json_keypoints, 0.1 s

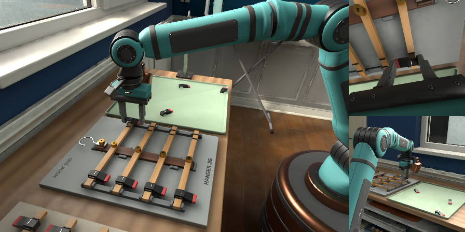R 919 182 58, -1 0 -100, 99 -10 -1, 49. Base. Camera 738 764 467, 7 -83 -55, -99 -12 4
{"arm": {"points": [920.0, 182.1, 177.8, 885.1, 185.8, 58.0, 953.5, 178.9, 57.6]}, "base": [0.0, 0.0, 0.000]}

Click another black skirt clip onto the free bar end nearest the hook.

{"arm": {"points": [919.4, 182.4, 174.9, 890.5, 186.3, 54.9, 949.0, 179.5, 55.0]}}
